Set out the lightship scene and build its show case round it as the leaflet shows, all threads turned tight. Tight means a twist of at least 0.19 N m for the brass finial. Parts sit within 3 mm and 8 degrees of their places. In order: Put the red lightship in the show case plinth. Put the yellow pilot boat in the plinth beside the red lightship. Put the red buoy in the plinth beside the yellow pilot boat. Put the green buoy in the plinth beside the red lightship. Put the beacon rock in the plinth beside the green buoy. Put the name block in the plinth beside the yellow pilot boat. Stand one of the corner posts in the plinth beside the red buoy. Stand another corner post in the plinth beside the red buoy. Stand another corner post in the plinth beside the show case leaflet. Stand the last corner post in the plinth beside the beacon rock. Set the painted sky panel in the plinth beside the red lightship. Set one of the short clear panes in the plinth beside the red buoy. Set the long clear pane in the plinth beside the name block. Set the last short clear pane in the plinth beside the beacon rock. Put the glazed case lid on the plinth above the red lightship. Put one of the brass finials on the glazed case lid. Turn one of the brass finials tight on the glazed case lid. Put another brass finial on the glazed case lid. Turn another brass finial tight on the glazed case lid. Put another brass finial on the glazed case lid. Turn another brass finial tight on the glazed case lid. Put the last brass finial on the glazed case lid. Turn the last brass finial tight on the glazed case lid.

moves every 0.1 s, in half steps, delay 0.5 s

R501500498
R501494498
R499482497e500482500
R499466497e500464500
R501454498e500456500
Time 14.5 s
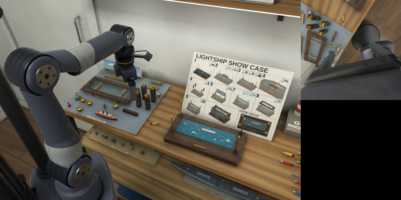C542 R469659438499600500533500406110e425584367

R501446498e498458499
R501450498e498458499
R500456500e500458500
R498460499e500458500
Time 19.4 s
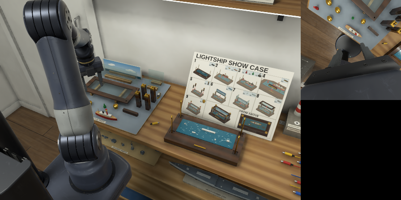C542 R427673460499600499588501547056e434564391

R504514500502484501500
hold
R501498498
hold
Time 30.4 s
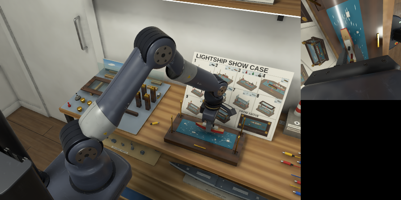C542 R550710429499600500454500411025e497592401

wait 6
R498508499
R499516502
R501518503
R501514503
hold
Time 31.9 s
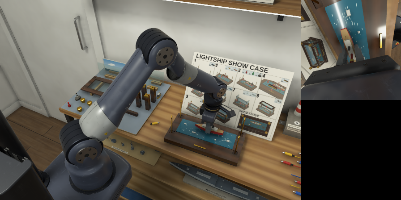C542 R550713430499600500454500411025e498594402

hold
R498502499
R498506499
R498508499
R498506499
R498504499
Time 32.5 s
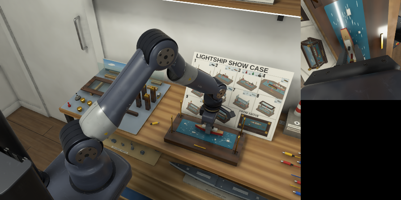C542 R550714430499600500454500411025e498594402

hold
hold
R498504499500500500510
hold
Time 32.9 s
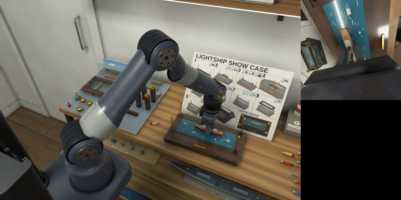C542 R550715430499600500454500411025e499595402

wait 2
R498492499
R498476499
R498448499
R499422497
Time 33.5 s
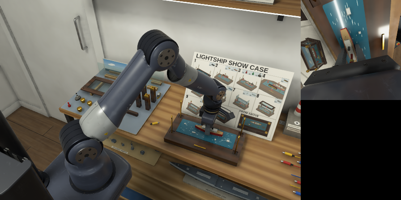C542 R550716430500600501454500411034e499595402

R496408500500496500500
R486406504498492499500
R473422512498482499500
R454448520500470500500
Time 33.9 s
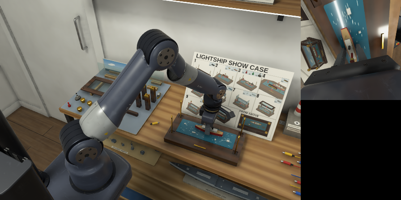C542 R550713430499600500454500411035e498594402

R444472526500462500500
R444488530499460502500
R443494539499458502500
R439496555500450500500
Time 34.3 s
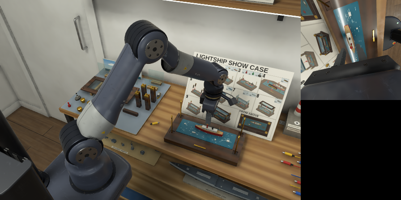C542 R549695431500600500457500410035e490585398

R438494568500446500500
R442494582500444500500
R445494593502442501497
R440494602501438503500
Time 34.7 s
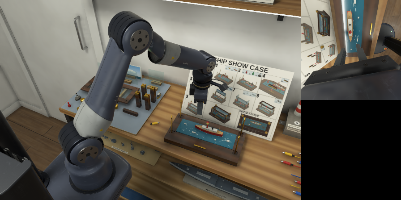C542 R539688435500600500479500402035e481579398

R438494605499436502500
R437494607500434500500
R439494603502436501500
R441494600502438501500
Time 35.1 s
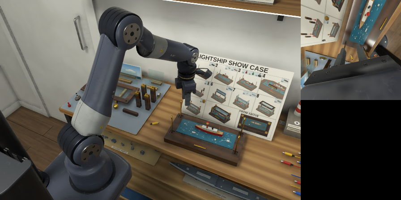C542 R526687448500600499517499401035e474578404

R446506591500444500500
R451528583500450500500
R466552559502464501500
R483568530502480501500
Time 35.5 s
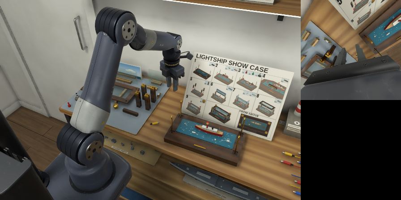C542 R511685474500600499566499424032e469581416

R495576509
R499578502
R499566497
R499550497
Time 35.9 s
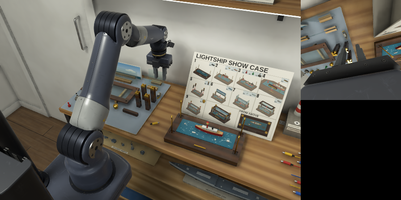C542 R498688494500600499592499460032e465589428

R500530496
hold
R501500498
hold
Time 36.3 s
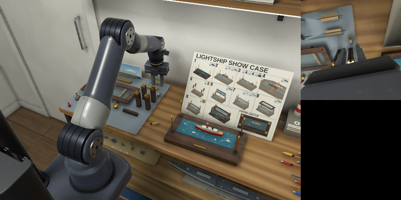C542 R496704499500600499595500468032e467598435

hold
hold
hold
R500498496
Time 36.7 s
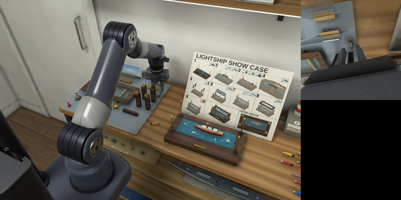C542 R496712498500600499595500468032e468601438

hold
hold
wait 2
R501498498
hold
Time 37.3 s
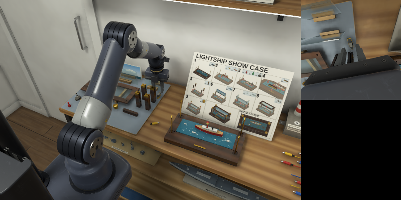C542 R496712498500600499595500468032e468601438

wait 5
R500510500
R500522500
R500528500502500501500
R499528497
R499526497
R499522497
hold
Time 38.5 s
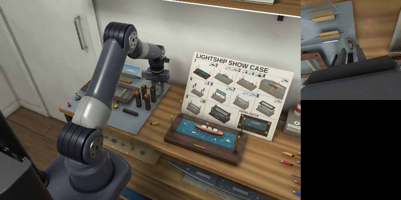C542 R496713499500600499595500468032e468602438

R501502498
hold
R499498497500500500468
R499498497
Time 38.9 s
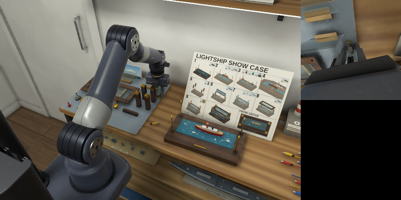C542 R496719499499600500595500468032e469605440

hold
hold
hold
hold
hold
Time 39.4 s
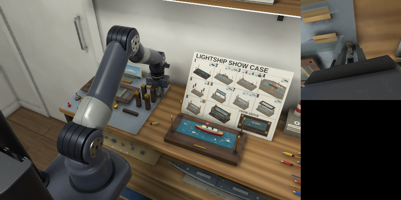C542 R496720499500600500595500468029e470606440

hold
R500482500
R500460500
R499430497
R500406496
R502390492500504500500
R508390482500512500500
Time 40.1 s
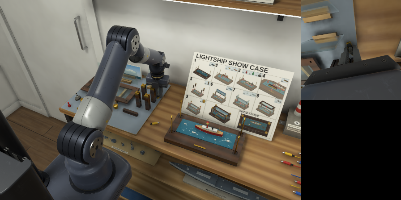C542 R496720499500600500595500468015e470606440

R524408454499530502500
R539434423499550502500
R550464404500566500500
R555486391500574500500
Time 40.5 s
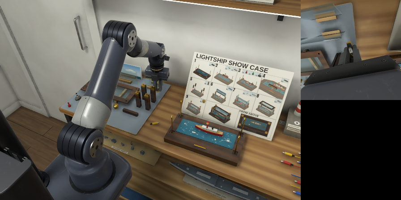C542 R496706499500600500595500468015e468599436

R558496386500578500500
R557496387498578499500
R558496386498578499500
R556498385500578500500
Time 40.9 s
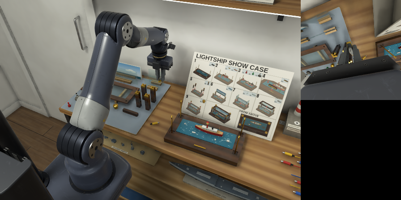C542 R500688492499600500588501452015e467587424

R557498387500576500500
R555500391498574499500
R549516401498568499500
R539538419500556500500
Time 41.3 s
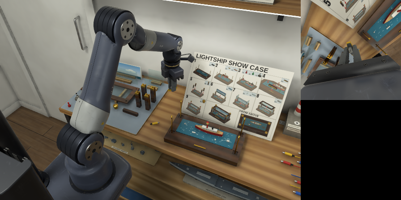C542 R514685465499600501541501409015e470579411

R527560449500536500500
R513576473498518499500
R505582491
R501578498500500500500
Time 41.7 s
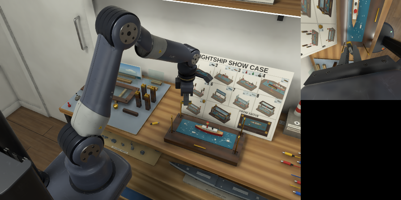C542 R527685441500600501484501401015e474575399

R498562499
R498542499
R498522499
hold
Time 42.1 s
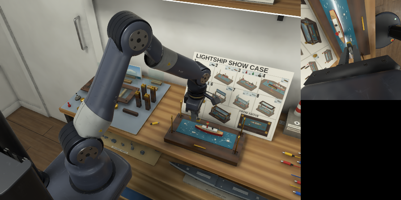C542 R533695429499600501456500410015e482579397

hold
hold
hold
hold
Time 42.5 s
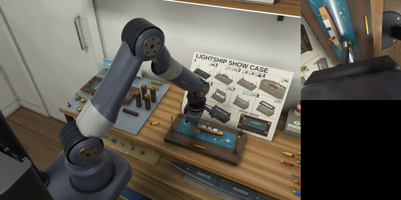C542 R534711429499600500455500411015e490586401

R497498501
hold
hold
R500500500
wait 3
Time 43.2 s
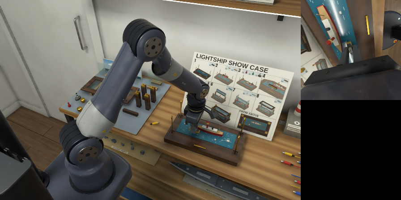C542 R534712429499600500455500411015e490586402

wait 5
R498506499
R497512498
hold
hold
hold
R501504498
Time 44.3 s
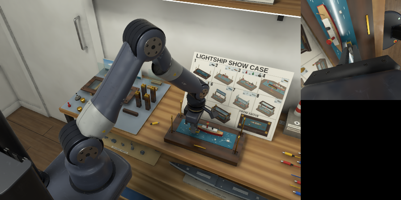C542 R534712429499600500455500411015e490586402

R501508498
R500508500
R498508499
hold
hold
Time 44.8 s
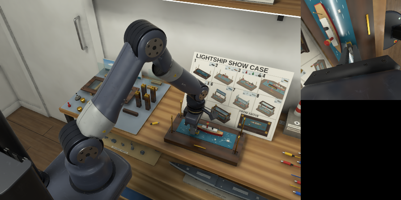C542 R533714429499600500455500411015e491587402

R498502499500500500510
hold
hold
hold
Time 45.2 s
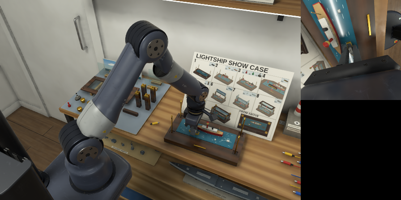C542 R533715429499600500455500411015e491588403

R499498497
R499484497
R499462497
R498434499
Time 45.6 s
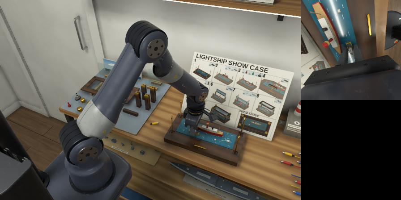C542 R533716429500600500455500411024e492588403

R497410501
R489396503
R474398509
R444424521
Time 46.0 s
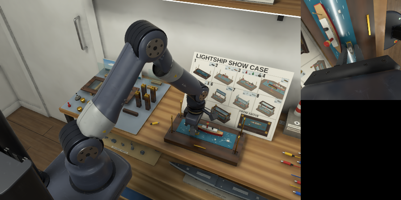C542 R533713429499600500455500411025e491588402

R414458534
R394490541
R389510543
R385516545
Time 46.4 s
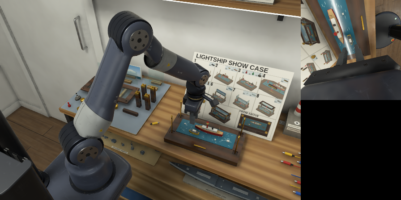C542 R532694429500600500455500411025e481578397

R385516545
R383518544
R385518545
R385518545
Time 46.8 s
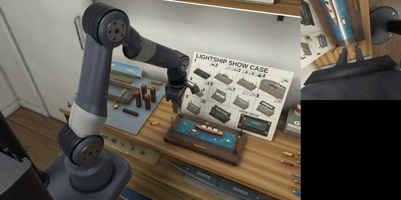C542 R512686437500600500455500411025e467571395

R385518545
R385518545
R382518546
R384518547
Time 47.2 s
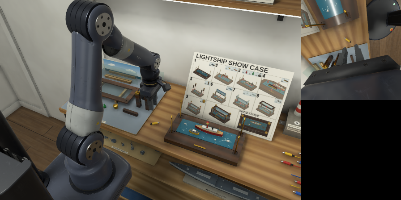C542 R487690446500600500455500411025e457569398

R387518546502500501503
R385518545
R385516545
R385516545
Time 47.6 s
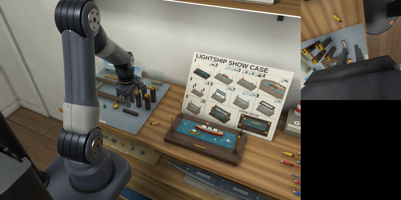C542 R462694456500600499455500411025e448569404

R384518547501502503500
R385518545
R385518545501500503500
R385518545
